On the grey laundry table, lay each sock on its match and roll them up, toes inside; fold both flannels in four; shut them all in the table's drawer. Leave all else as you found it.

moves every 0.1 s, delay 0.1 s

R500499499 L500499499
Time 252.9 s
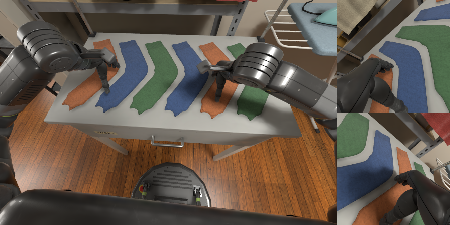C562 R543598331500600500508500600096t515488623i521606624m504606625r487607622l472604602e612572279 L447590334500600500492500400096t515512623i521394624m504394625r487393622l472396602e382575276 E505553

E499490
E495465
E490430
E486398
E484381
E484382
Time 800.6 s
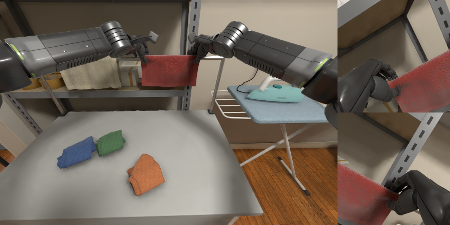C536 R528536404479580556497442582019t515530625i521563627m504563627r487563623l473559610e586527294 L474536402517580557502558418019t515470625i521436626m504436626r487439622l472442609e419518290 E500527

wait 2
R500500496 L500499497
R500499496
L500498496
R500498495 L500497495
R500497495
R500497494 L500496495
R500496494
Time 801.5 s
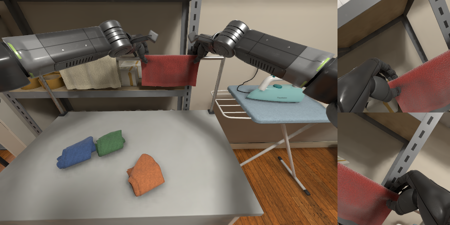C536 R528536403479580555497443582019t515530625i521564627m504563627r487563623l473559610e587527294 L474536401517580557502557418019t515470625i521436626m504436626r487439622l472442609e419518289 E500527

R500496494 L500495494
R500496494
R499496494 L501496495
hold
R500500497 L501500498
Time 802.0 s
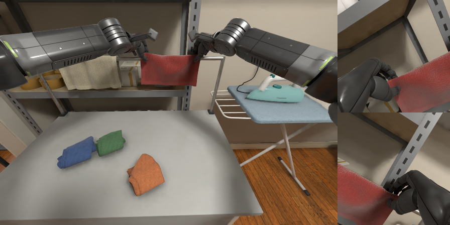C536 R528534403479580556497442581014t515534624i521561626m504564627r487563623l473557609e587526294 L474534400517580557503558418013t516466624i521439625m504437626r487440621l472443609e418517290 E500527

R500502498 L500500499
Lt500496499
R500502499 L500499499
R501502498
Rr501498499 L500499498
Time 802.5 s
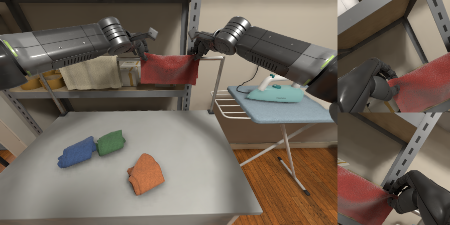C535 R528533402479580556497442581008t515536623i521558625m504561626r487560622l473557609e587526294 L474534400517580557503558418010t516464624i521440625m504438626r487440621l472443609e418517290 E500527

R501501498i500496499e499496499 L500499498
Re499497499 L500498498
R500500498 L500498498
R500500498 L500498497
R500500498 L500498497m500502500
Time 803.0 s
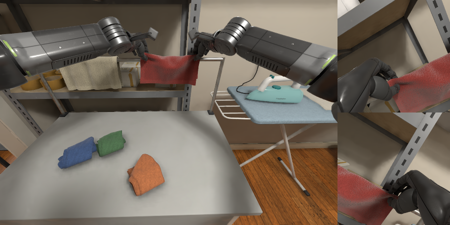C535 R528533402479580556497442582006t515537623i521556625m504559625r488559621l473557609e587525294 L475534400517580557503557418007t516462623i520441625m504440625r487440621l472443609e418517290 E500527

R500499498
R500498497m500497499 L500497498t500497499
R500498497 L500496497
R500497497
R501497497i500497499 L500496497
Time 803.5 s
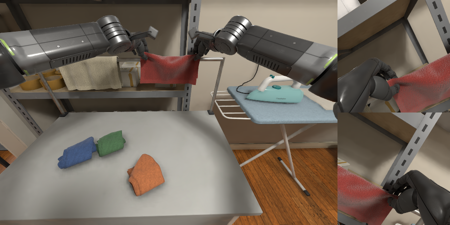C535 R528533401479580556497443582005t515537623i521556625m504558625r488559621l473557609e588525293 L475533399517580557503557418006t516462623i520442625m504441625r487440621l472443609e418517289 E500527

R500496497m500498500 L499497497
hold
hold
Rt500504499
hold
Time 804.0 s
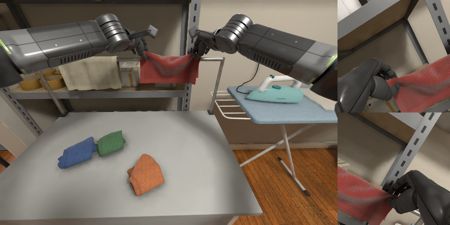C535 R528532401479580556497443582004t515537623i521556625m504556625r488559621l473557609e588524293 L474532399517580557503557418005t516462623i520442625m504441625r487440621l472443609e417516289 E500527

hold
Ri500496499m500498499
hold
L501499498
hold
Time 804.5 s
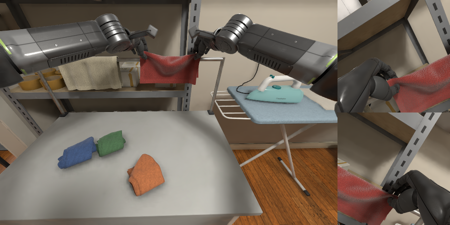C535 R528532401479580556497443582004t515537623i521555625m504556625r488559621l473557609e588524293 L474532399517580557503557418005t516462623i520442625m504441625r487440621l472443609e417516289 E500527

hold
hold
hold
hold
hold
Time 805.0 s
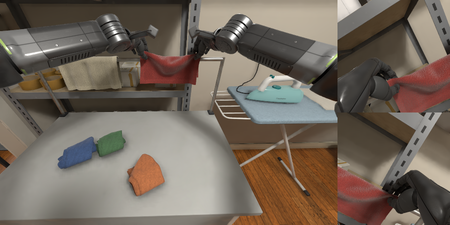C535 R528532401479580556497443582004t515537623i521555625m504556625r488559621l473557609e588524293 L475532399517580557503557418005t516462623i520442625m504441625r487440621l472443609e418516289 E500527

hold
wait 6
R500498498t501511497i499493498m500497499 L500498498t501491497i500506498m500503499r500501500
R500495496t502520492i499488495m500494498r500498499l500499500 L500495496t502482493i500511497m500506498r501502499
R501491494t503525489i499486494m500493497 L499491494t502478490i500513495m500507497r501503499
R501488492t503525489i499485494m501493497 L499488492t502478490i499513495
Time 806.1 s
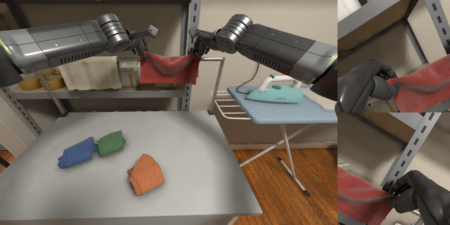C535 R528532401479580556497443582002t515538623i521555625m504555625r488558621l473557609e588524293 L475532398517580557503557418003t516461623i521443625m504442625r487441621l472443609e417516289 E500527

R500486491l500499499 L499486491t502478490i499513495m500507497
R500485490499500500500m501493497 L500485491499500500500
R500484490t502525489i497484494 L500484491498500500500t503477490i499514495e502491494
R501483490497500500500m500492497 L500483490497500500500
R502481490497500499500i497483493l499501500 L500481489497500500500m501507497
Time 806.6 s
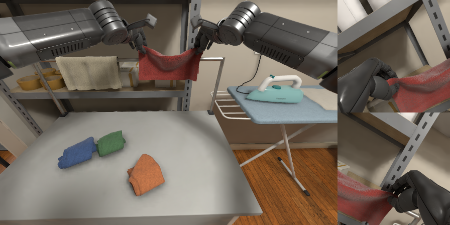C535 R529526397479581555497443582001t516539623i522555626m505554625r488557620l473556608e589522291 L474526395517581556503557418002t516460623i521442625m504443625r488443620l472443609e417513287 E500527

R502479489497500500500 L500479489497500500500t503477489i500515494m501508497
R501480488497500500500t503526488 L500479488497500500500
R502481487496500500500 L501482487496500500500
R502483486496500499500e498489494 L501483485496500500500
R502485483497500500500e502490493 L501485483497500500500
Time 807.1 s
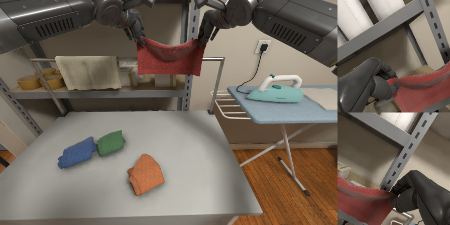C535 R530517392479584550497448585001t514539624i518555626m504553625r488557620l472557608e588517289 L475517390517584552503552415002t516460623i521443625m504443625r488443620l472443609e418508284 E500527

R502487480498500500500e506490491 L501487480498500500500
R503489477498500500500 L501490477498500500500i499515494
R503491475498500500500 L503490475498500500500
R503493474498500500500 L503493474498500500500e493491489
R503496476498500500500 L503495475498500500500t503476489e493492489
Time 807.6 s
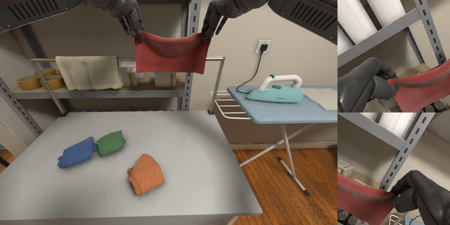C535 R531512383479586547497451587001t514538624i518555626m504553625r488557620l472557608e592513285 L476512381517586548503548413002t516460623i521443625m504443625r488443620l472443609e415505280 E500527

R503501477497500500500 L503502477497500500500e492495491
R503507478497500500500 L503508479e492498493
R503514480 L503515480498500500500
R504520482498500500500 L503519481498500500500
R503523484497500500500m500492497 L504523484497500500500
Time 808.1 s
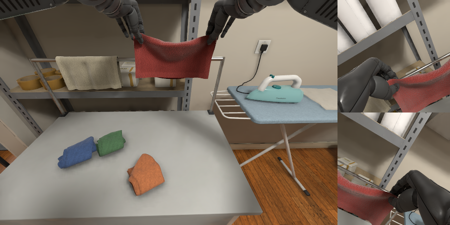C535 R533514372479587544497455589001t514538624i518555626m504553625r488557620l472557608e599513281 L477514370517587546503546411002t516460623i520443625m504443625r488443620l472443609e411502275 E500527

R503525487 L503524487497500500500
R503524492498500499500 L503525492
R503523495498500500500t504527488i502482493 L503523496498501500500e496505502
R502521498498500500500 L503522498498501500500e499504503
R502522499498500500500t503527488m501492496 L502521499498500500500
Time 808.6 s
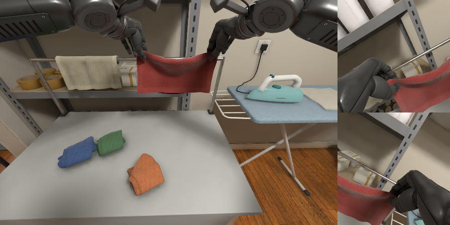C535 R534525367480589541497457590000t515538624i521555626m504553625r488557620l472557608e605517279 L479525365518589542503542409002t516460623i520443625m504443625r488443620l472443609e408504275 E500527

R502521499i493486494e505507500 L502521499
R502520499499500500500e505506499 L502521499499500500500
R501521498t504526488e504506500 L502521499499500500500
R502521499499500500500i495485493 L501521499
R502520499499500500500 L501520499499500500500
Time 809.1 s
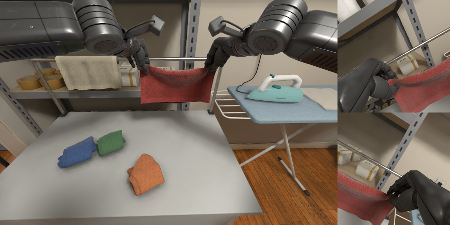C535 R535536367480590539497460591000t513540623i524552626m504554626r488557620l472557608e608521279 L480536365518590540503540408002t516460623i520443625m504443625r488443620l472443609e407507277 E500527

R502520499 L501520499
R501520499499500500500 L501519499499500500500
R501519499499500500500i499483493 L501519499499500500500
R500517499 L501518498e501505504
R500517499499500500500m501490495 L501517499e501504504
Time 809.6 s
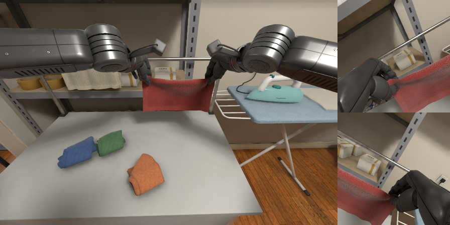C535 R536547367480590538497461592000t510540623i519553626m504555626r488557620l472557608e610525279 L481546365518591539503539408002t516460623i520443625m504443625r488443620l472443609e406510279 E500527

R500515499 L500516499499500500500
R500515499m501489495 L501515499
R500514499 L500514499
R500512499499500499500 L500512499
R500507499t509527488 L499507499
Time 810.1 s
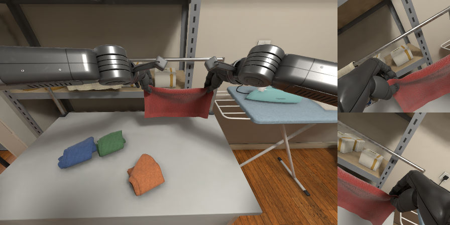C535 R536555367479591537497462592000t508540623i517553626m503555626r488557620l472557608e611529280 L481555365518591538503538407002t516460623i520443625m504443625r488443620l472443609e406513281 E500527

hold
hold
hold
hold
L500499499
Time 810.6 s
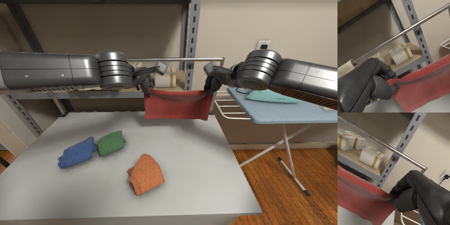C535 R537557367480591536497463593000t508540623i517553626m503555626r488557620l472557608e611530280 L481557365518591538503538407002t516460623i520443625m504443625r488443620l472443609e406514282 E500527

hold
hold
hold
hold
hold
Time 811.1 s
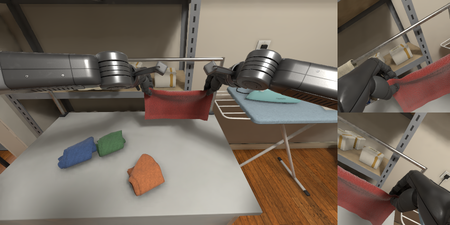C535 R537557367480591536497463593000t508540623i517553626m503555626r488557620l472557608e611530280 L481557365518591538503538407002t516460623i520443625m504443625r488443620l472443609e406514282 E500527

hold
hold
hold
hold
hold
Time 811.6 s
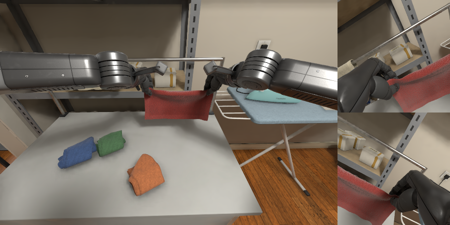C535 R537557367480591536497463593000t508540623i517553626m503555626r488557620l472557608e611530280 L481557365518591538503538407002t516460623i520443625m504443625r488443620l472443609e406514282 E500527

hold
hold
hold
hold
R502501503 L502501503
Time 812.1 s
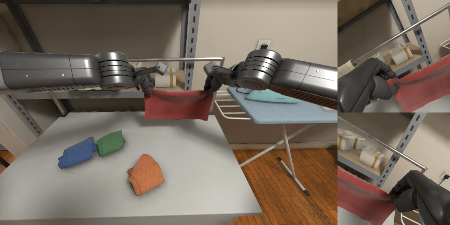C535 R537557367480591536497463593000t508540623i517553626m503555626r488557620l472557608e611530280 L481557365518591538503538407002t516460623i520443625m504443625r488443620l472443609e406514282 E500527

R505503508501500500500 L504503508
R507506513e498503503 L506506513501500500500
R507507515502499500500e498504503 L507507516e512504509
R508509517e498505504 L508509517502500500500
R508509517502500500500 L509509517
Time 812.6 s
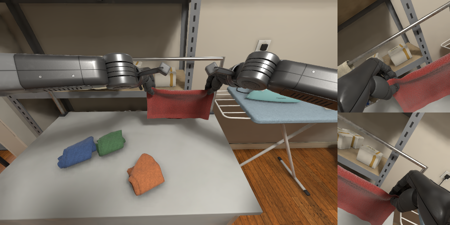C536 R539559372480591537497462592000t508540623i517553626m503555626r488557620l472557608e611530281 L483559370518591538503538408002t516460623i520443625m504443625r488443620l472443609e409515285 E500527

R509511517 L508511517502500500500
R508512517503500500500 L508511518502500500500
R508513516503500500500 L508513517503500500500
R508514515504500501500 L508514515504500500500
R507513514504500501500 L507514514504500499500
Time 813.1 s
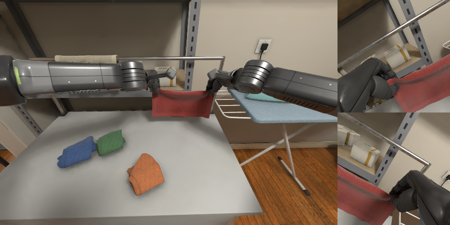C536 R543565380480590540497459591000t508540623i517554626m503555626r488557620l472557608e610534283 L488564378517590541503541409002t516460623i520443625m504443625r488443620l472443609e416519290 E500527

R507513513504500500500 L506513512504500499500
R505512511504500500500 L505511511504500500500e510510508
R504510507503500500500 L504511507503500500500e509508507
R502508500503500500500 L502509500503500500500
R501508493503501500500 L500509493503500500500
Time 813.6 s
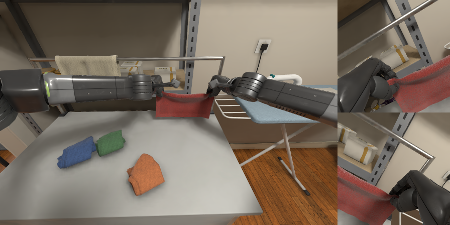C535 R546572387479587545497454589000t508540623i517554626m503555626r488557620l472557608e610540284 L491571385518587546502546411002t516460623i520443625m504443625r488443620l472443609e420525294 E500527

R499509487503500500500 L499509487503500500500
R498510485503500500500 L498509486503499500500
R499510484504500500500 L499511484504500500500
R499511482504500500500 L499511483504500500500
R499512481 L499513481e493505499
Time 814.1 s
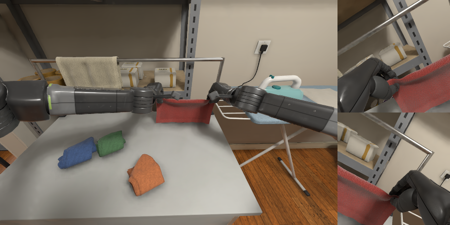C535 R546577383479584549497449586000t508540623i517554626m502555626r488557620l472557608e613545282 L491577381517585551503551414002t516460623i520443625m504443625r488443620l472443609e417529295 E500527

R499513480 L499512480
R499513479e508506492 L499512478
R499512478e510505490 L498513477
R499513477e508506491 L498514477
R499514477e508509491 L499515477
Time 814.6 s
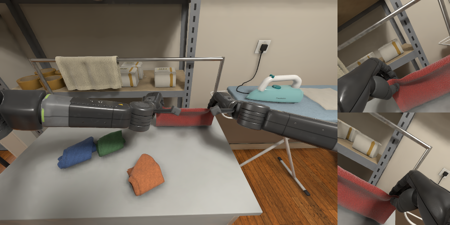C535 R546583373479583551498447585000t508540623i517554626m502555626r488557620l472557608e618549277 L491583371518583552503553415002t516460623i520442625m504443625r488443620l472443609e414531294 E500527

R499515477e509509490 L500514478
R499516477e506509492 L499516477500500500500
R499517478 L499516478
R499515479 L499516478
R499517479 L499518479
